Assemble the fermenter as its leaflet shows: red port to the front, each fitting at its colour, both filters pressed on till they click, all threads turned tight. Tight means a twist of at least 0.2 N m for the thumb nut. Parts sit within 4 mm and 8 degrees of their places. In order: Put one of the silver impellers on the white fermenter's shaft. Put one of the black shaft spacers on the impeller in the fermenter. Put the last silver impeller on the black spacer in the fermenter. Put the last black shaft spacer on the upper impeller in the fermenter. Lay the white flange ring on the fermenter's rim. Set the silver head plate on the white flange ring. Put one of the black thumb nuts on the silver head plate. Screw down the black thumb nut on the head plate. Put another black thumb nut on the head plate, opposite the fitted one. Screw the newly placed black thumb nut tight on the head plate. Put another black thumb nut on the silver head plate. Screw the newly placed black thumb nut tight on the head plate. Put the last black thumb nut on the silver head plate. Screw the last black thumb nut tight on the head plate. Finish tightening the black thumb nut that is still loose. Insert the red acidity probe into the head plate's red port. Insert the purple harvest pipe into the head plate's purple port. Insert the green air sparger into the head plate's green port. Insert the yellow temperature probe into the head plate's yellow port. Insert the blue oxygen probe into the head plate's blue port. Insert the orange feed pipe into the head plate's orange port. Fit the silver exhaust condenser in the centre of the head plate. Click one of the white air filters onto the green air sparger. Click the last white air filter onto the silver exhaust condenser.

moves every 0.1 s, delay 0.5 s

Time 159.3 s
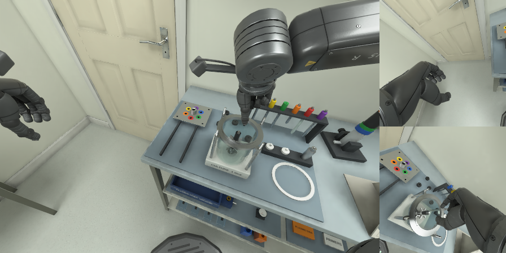C547 R542563322519597488536505593014t515527624i516567626m507544574r490540566l478539560e600499288 L422556305500600500528500404039t515480625i521426626m504426625r488425622l473423609e369538240 E487541

hold
B500500493
B500500480
B500499466
B500499454
B499499444
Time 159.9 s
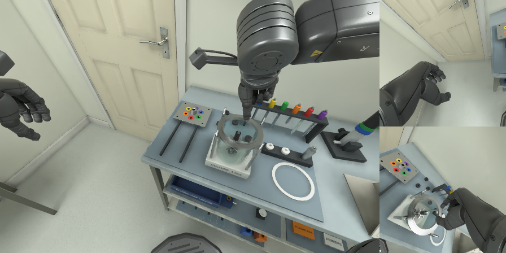C547 R542561322519597487536505593014t515527624i516567626m507544574r490540566l478539560e600499287 L422556305500600500528500404039t515480625i521426626m504426625r488425622l473423609e369538240 E487541

B499499435
B500498429
B500498425
B499499426
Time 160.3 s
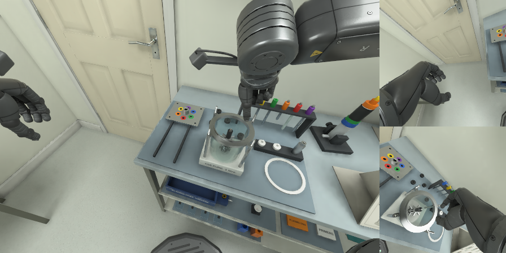C547 R542561322519597487536505593014t515527624i516567626m507544574r490540566l478539560e600499287 L422556305500600500528500404039t515480625i521426626m504426625r488425622l473423609e369538239 E487541

B499499430
B500499433
B500499442
B500499453
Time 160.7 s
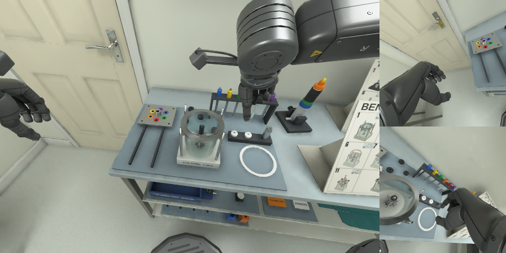C547 R542561322519597487536505593014t515527624i516567626m507544574r490540566l478539560e598499290 L422556305500600500528500404039t515480625i521426626m504426625r488425622l473423609e368538236 E487541

B500499464
B500499478
hold
hold
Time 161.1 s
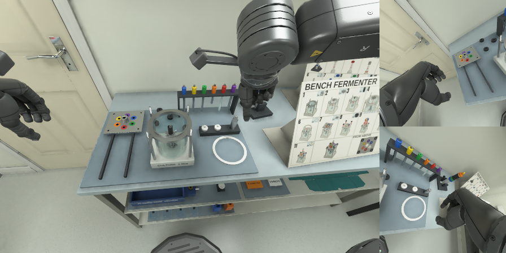C547 R542561322519597487536505593014t515527624i516567626m507544574r490540566l478539560e598499289 L422556305500600500528500404039t515480625i521426626m504426625r488425622l473423609e368538237 E487541

hold
hold
hold
hold
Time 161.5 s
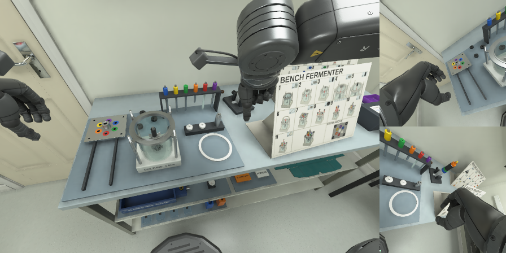C548 R542561322519597487536505593014t515527624i516567626m507544574r490540566l478539560e600499287 L422556305500600500528500404039t515480625i521426626m504426625r488425622l473423609e368538240 E487541

Rt500498500i500502500m500500501
Rt499490502i500513502m499501513
Rt499476502i501525502m498514535
Rt500467499i505529499m498541546
Rt501471497i505524497m498559536
Ri507514497m502547516
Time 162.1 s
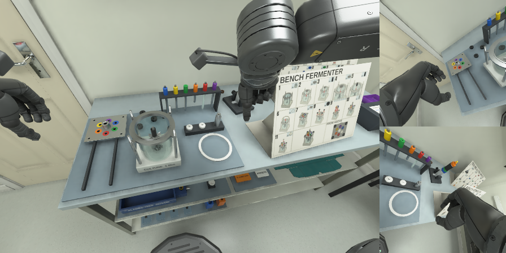C548 R542561322519597487536505593014t515527624i516567626m507544574r490540566l478539560e600499287 L422556305500600500528500404039t515480625i521426626m504426625r488425622l473423609e369538240 E487541

Rm502526502
hold
Ri501499500m501501499
R501501501500501500500t500505501i500492501m500493500
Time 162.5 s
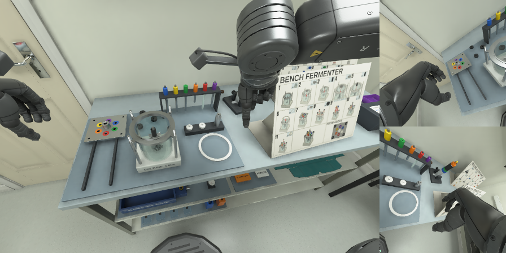C547 R542561322519597487536505593067t515500626i518594627m504568618r490540566l478539560e600499287 L422556305500600500528500404039t515480625i521426626m504426625r488425622l473423609e369538240 E487541

R502504504501504501500t500511501i500487501m500488500
R502508507502506501500t500515501i500487500m500488500
R502511508502508501500t500513500i500489500m500488500
R502512507502510501500t499512500i500489500m500488500
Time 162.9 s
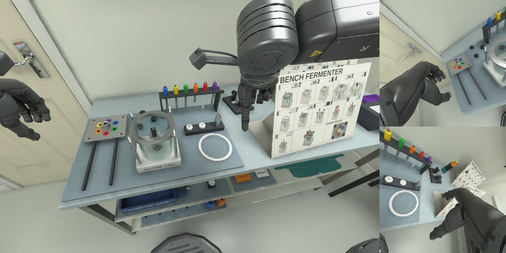C547 R542561322519597487536505593096t515488623i524605624m506605625r490540566l478539560e600499287 L422556305500600500528500404039t515480625i521426626m504426625r488425622l473423609e369538240 E487541

R502512506502512501500t499513500i500488500m500488500
R502512505503512501500t500513500i500489500m500488500
R502513506503512502500t500511500i500488500m500488500
R503516506503512502500t500510500i500488500m500488500
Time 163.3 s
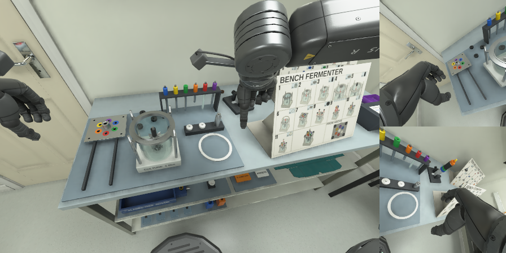C547 R542563324517598488542504591076t516501624i524590625m506593625r490540566l478539560e599500288 L422556305500600500528500404039t515480625i521426626m504426625r488425622l473423609e369538240 E487541

R503518507503512502500t500509500i500494500m500489500
R503520508503512501500t500509500i500494500m500495500e490504510
R503520509503513501500t500504500m500496500
R502520508503513501500t500499500i500499500m500499500
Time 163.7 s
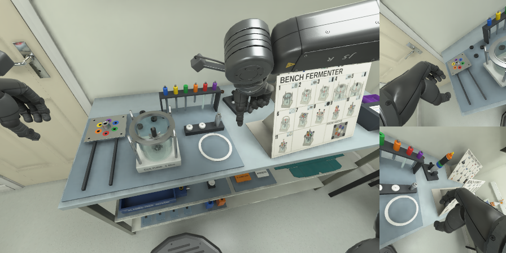C548 R543568327514598488556502583046t515516624i524577626m506578625r490540566l478539560e597501291 L422556305500600500528500404039t515480625i521426626m504426625r488425622l473423609e369538239 E487541

R502520506502512502500t501504499i500497499m500496499r500500499l501500499
R502519505502512502500t500502500i500499500m500499500r500501500l501500500
R503519505503512502500
R502520505503512501500i500501500m500501500
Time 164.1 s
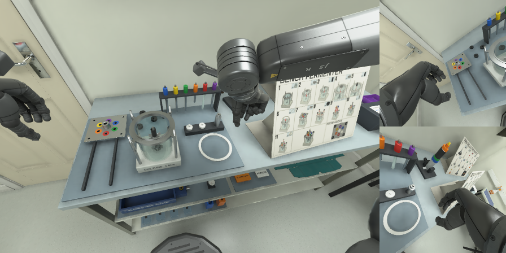C547 R544576330510599490569500572025t515527625i524567626m506566625r490540566l478539560e594503295 L422556305500600500528500404039t515480625i521426626m504426625r488425622l473423609e369538239 E487541

R502522504503512501500m500501500
R502524504503512501500
R502527504503513502500e490512511
R502528503503512502500
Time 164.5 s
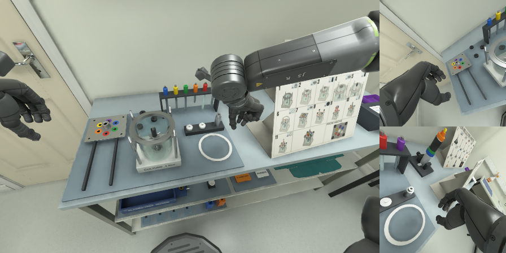C547 R544585333506599492580500559020t515529624i524564625m506564625r490540566l479539559e590506300 L422556305500600500528500404039t515480625i521426626m504426625r488425622l473423609e369538239 E487541

R502527502503512502500e493518511
R502525501503512501500e498526512
R501523501502511501500e499526511
R501519500502509501500e497519508
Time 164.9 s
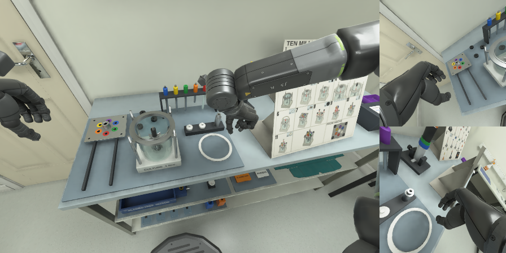C547 R545594336504600495589499545021t515529625i524565625m506565625r490541566l479539560e587511304 L422556305500600500528500404039t515480625i521426626m504426625r488425622l473423609e369538239 E487541

R501516499502508501500e498511505
R501510498501505501500e498507503
Re498502501
R501501499
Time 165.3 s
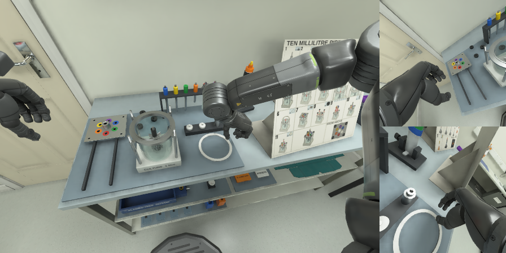C547 R545606337501600498596499528021t515529625i524565625m506565625r490541566l479539560e585521310 L422556305500600500528500404039t515480625i521426626m504426625r488425622l473423609e369538239 E487541

hold
hold
R501503499
R501507499
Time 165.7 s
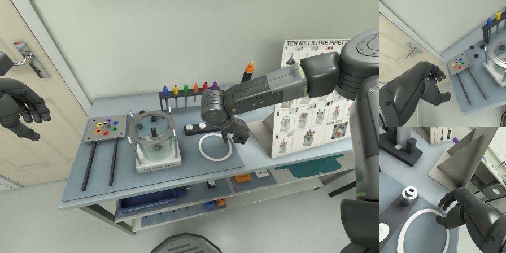C548 R545611337500600500598500520021t515529625i524565625m506565625r490541566l479539560e584524311 L422556305500600500528500404039t515480625i521426626m504426625r488425622l473423609e369538239 E487541

R501509499
R501508499
R504505500
R508501501
R515500502e514507496
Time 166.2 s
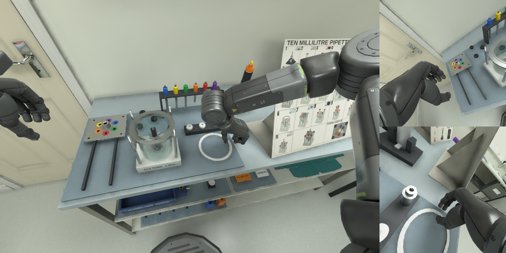C548 R545611337500600500598500520021t515529625i524565625m506565625r490541566l479539560e584524311 L422556305500600500528500404039t515480625i521426626m504426625r488425622l473423609e369537239 E487541

R520500503e521510494
R525500504e523508492
R527500505501501500500t501503499e521505491
R524500504
